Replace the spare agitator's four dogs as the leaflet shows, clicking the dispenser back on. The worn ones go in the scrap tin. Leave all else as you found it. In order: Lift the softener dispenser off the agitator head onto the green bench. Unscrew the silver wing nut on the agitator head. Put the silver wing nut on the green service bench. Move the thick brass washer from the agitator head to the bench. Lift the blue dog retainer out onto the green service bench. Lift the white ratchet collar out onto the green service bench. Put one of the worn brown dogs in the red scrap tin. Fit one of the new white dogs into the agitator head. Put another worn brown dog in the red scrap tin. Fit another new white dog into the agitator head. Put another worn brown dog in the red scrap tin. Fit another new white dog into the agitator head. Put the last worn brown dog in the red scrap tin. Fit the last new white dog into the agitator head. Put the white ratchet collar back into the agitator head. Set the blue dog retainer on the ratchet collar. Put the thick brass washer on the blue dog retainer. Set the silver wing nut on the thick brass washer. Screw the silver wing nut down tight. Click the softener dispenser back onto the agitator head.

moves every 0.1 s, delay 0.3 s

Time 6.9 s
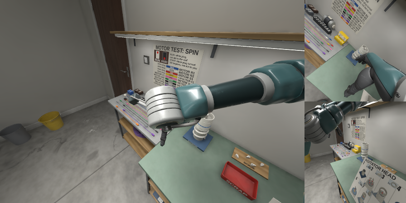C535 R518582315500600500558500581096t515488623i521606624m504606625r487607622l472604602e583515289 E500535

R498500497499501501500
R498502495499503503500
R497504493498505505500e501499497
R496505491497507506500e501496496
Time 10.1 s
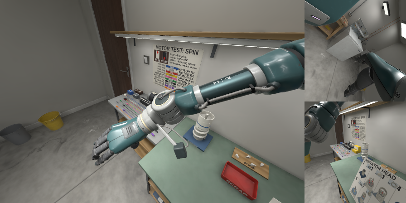C535 R471580297462592513414470459096t515488623i521606624m504606625r487607622l472604602e574500281 E500535

R513497537483547503500e505504502
R517500526484543501500e505504502
R521503517485539500500e505504501
R524505509487536499500e504503500
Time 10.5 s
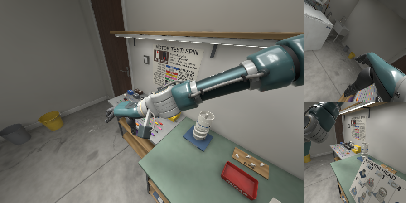C535 R471577322468594511419467548096t515488623i521606624m504606625r487607622l472604602e574500281 E500535

R526506503489534498500e504502500
R527506499490533497500e503501500
R528506496491531497500e502501499
R528506493492529496500e502501499
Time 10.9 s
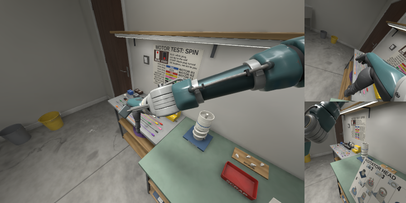C535 R481579329473596507458482589096t515488623i521606624m504606625r487607622l472604602e576501281 E500535

R528505490492526495500e503501499
R528504489493524495500e503501500
R527502487495523495500e502501500
R525501486496521494500e502501500
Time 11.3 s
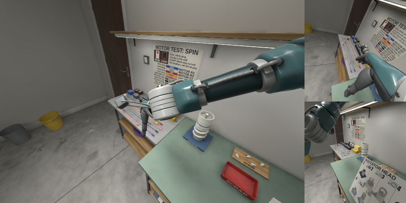C535 R494581327480598505501495600096t515488623i521606624m504606625r487607622l472604602e577502281 E500535

R522500487496518494500e501502500
R520500487497516494500e501502500
R519499488498514494500e501501500
R517498489498512495500e502501500
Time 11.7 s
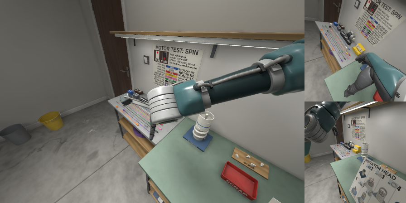C535 R506582322488599502533502595096t515488623i521606624m504606625r487607622l472604602e578502280 E500535

R514498490499510495500e502501500
R511498491499508496500e501501500
R507498493499506497500e501501501
R505498495499505498500e501501501
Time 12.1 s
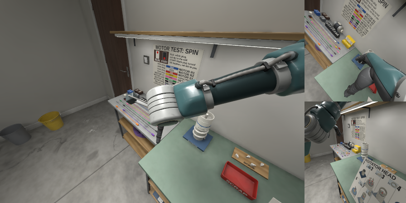C535 R513582318495600501549502587096t515488623i521606624m504606625r487607622l472604602e579502280 E500535

R503500496
R500500498500501499500
hold
hold
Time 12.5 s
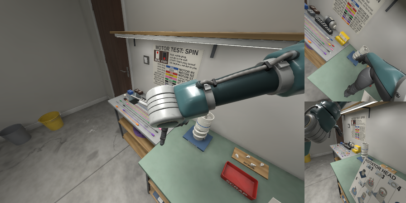C535 R517582315499600500558501582096t515488623i521606624m504606625r487607622l472604602e579502280 E500535

hold
R499499498
hold
R498499498
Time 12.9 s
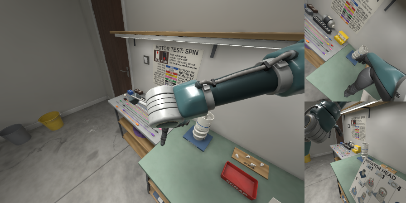C535 R518582315500600500558500581096t515488623i521606624m504606625r487607622l472604602e578502280 E500535

hold
hold
hold
R508502506
R519504515500501500500
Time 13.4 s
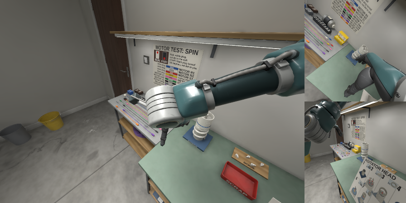C535 R518581315500600500558500581096t515488623i521606624m504606625r487607622l472604602e578502280 E500535

R530505524500502500500
R535506529500503500500
R538508531501503500500
R538508532501503499500
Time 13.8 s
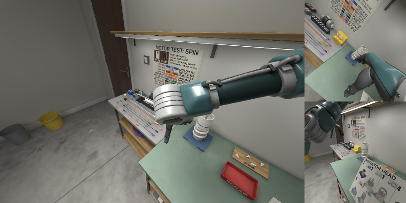C535 R525583321500600500559501581096t515488623i521606624m504606625r487607622l472604602e585506279 E500535

R539507532501503499500e527527495
R539507532500503499500e525527495
R540508532500503500500e523529495
R539508532501503500500e520528496
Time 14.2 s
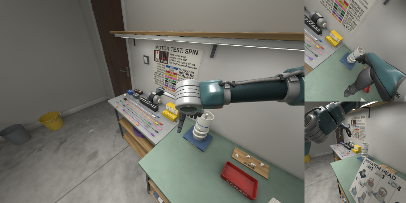C535 R539586333500600500562500578096t515488623i521606624m504606625r487607622l472604602e593513277 E500535

R539507532501503499500
R539507532501503499500
R538507532
R538507532501503500500e507519502
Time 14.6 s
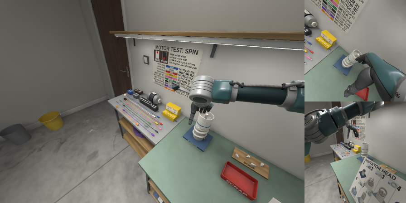C535 R558590348500600499566501575096t515488623i521606624m504606625r487607622l472604602e603526275 E500535

R539507532501503500500e505519504
R539508531500503500500e501514506
R537508530501502499500e498509508
R533509528501502499500e496508510
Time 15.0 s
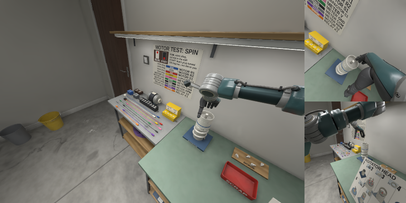C535 R573592360500600500568501573096t515488623i521606624m504606625r487607622l472604602e606531275 E500535

R521513518
R508516508501501500500
R501511501
hold
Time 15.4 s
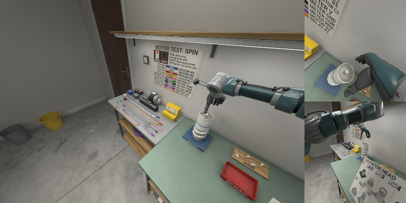C535 R589598373500600499571501571096t515488623i521606624m504606625r487607622l472604602e605537279 E500535

hold
hold
hold
hold
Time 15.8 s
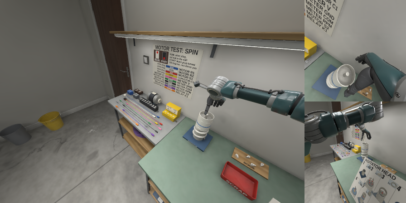C535 R589601373500600500571500571096t515488623i521606624m504606625r487607622l472604602e605538280 E500535

hold
R498507499
R499515499
R499520499
R499519500
R499518499
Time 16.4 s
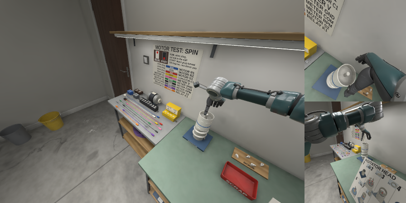C535 R589603374500600500571500570096t515488623i521606624m504606625r487607622l472604602e605538280 E500535

R499517499
R499516499
R499515499e500513504
R499514499
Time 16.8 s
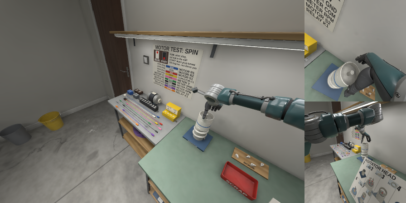C535 R589612374500600500571500571096t515488623i521606624m504606625r487607622l472604602e605543281 E500535

R499513498
R499507499
hold
hold
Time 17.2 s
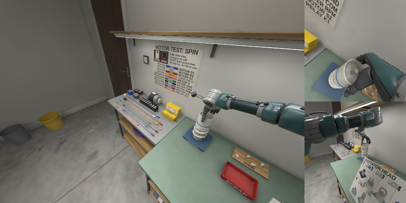C535 R589618374500600500571500570096t515488623i521606624m504606625r487607622l472604602e605546282 E500535

hold
Rt500505501m500494500r500494500l500496502
Rt500511501m500489500r500489500l500492504
Rt500511501m500488500r500488500l500492504
Rt500511500m500489500r500489500
Rt500510502i500492502m500498500r500501500l500501500
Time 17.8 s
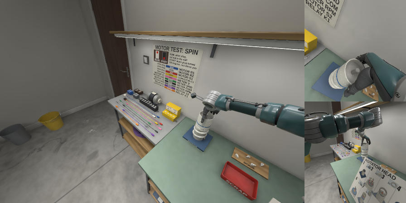C535 R589619374500600500571500570096t515489623i521607624m504605625r488605622l472603603e605547282 E500535

Rt501531501i499481505m500493501
Rt503551494i499471505m500487500
Rt503554491i499471504m500483499r500499500
Rt504553489i499467504m501481499r500493501l501498501
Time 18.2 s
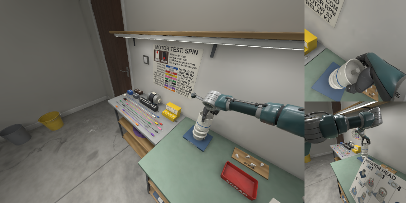C535 R589619374500600500571500571088t515499624i521606624m504598625r488593622l472596606e605547282 E500535

hold
R499501499500500499500i499470504m501481499r500493500
Rt505553489r500497500
Rr500501500
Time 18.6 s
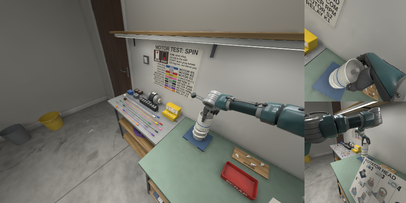C535 R589619374499600500571500570083t514503625i521603625m504598625r488595622l472598606e605547282 E500535

Rr500504499
Rr501500500
R499499499t506553489r501495500
R499496499
R499493499r500499500
R499490499m500481499r500503500
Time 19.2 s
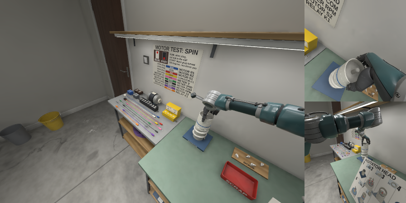C535 R589619374500600500571500571084t514503625i521604625m504599625r488594622l473596606e605547283 E500535

R499487499
R498485499r500498500
R499492498r500493500
hold
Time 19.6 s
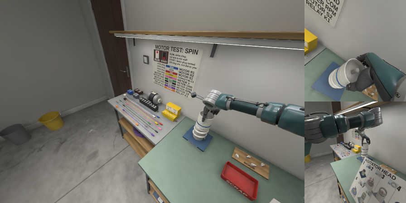C535 R589617374500600500571500571084t515502625i521604625m504598625r488595622l473596606e605546282 E500535

Rr500503500
hold
hold
R498489499t503553489i499470504r500493500
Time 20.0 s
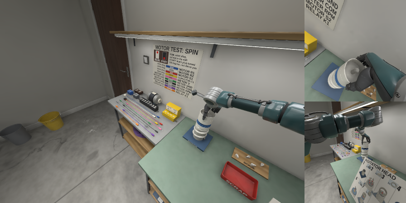C535 R590614374500600500571500571084t516502625i521604625m503598626r487592622l473596606e605545281 E500535

R498478498
R493472495r500496500
R486474489r500504500e500488496
R472482480e500489496
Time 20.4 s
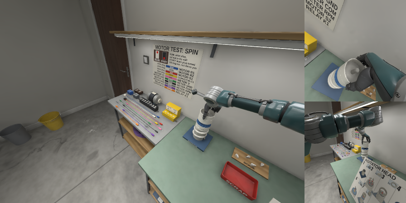C535 R589610374500600500571500570084t516502625i521603625m503598625r487592622l473596606e606544281 E500535

R460492472e500492497
R454503468t502553489r500493500e498496501
R454509468
R457519470m501481499r500495500
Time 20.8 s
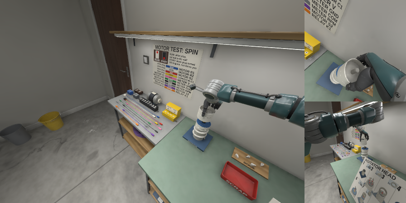C535 R581603368500600500571500571084t516502625i521603625m503598625r487596622l473596606e606540279 E500535

R460526472r500504500
R462532473
R462533474e487508518
R463534474i498471504r501493500e484509520
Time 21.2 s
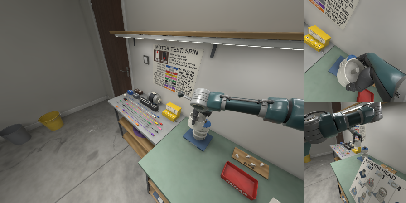C535 R564608356501600500571499570084t515502625i521603625m504598625r487592622l473596606e604539281 E500535

R463534474e482511521
R463535474t504553489r500495500e479516523
R464535474r500504500e475518524
R463535474500500501500e474521523
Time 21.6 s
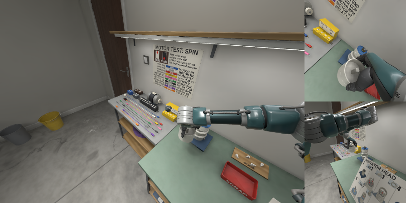C535 R547624344501600500571500570084t515502625i521603625m504598625r487593622l473596606e597544291 E500535

R463534474e472525522
R464534474r501493500e469527521
R466534476e467526520
R475536481
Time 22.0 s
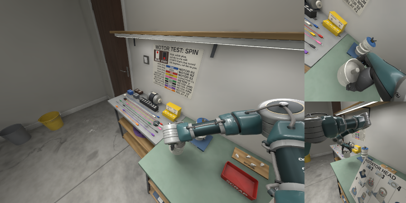C535 R532639334500600500571500570084t514502625i521603625m504598625r487596622l473596606e586553301 E500535

R484535489t504553489r500504500
R493532494e493529501
R498526498e499527497
R500519499i499471504r500493500e502521496
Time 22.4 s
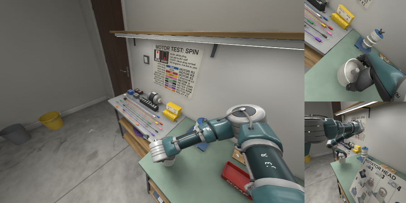C535 R522652327500600500571500570084t515502625i521603625m504598626r488593622l473596606e576561307 E500535

R500512499
R499505499
Rr500504500
hold
